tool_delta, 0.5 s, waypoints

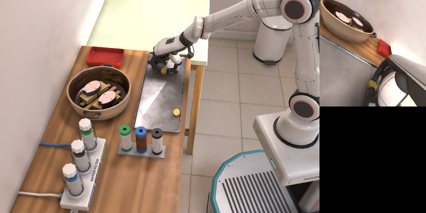R 28 1045 1150, -3 100 2, -96 -4 27, 8, tips 24 46 154, 25 89 156, 9 62 97, -14 58 87, -30 57 79. Base. Camera 1048, 1 74 67, 100 -1 0

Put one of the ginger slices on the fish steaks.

R500501476500500500498t500501500i500499500m500500503r500500502l501499501 B500500500
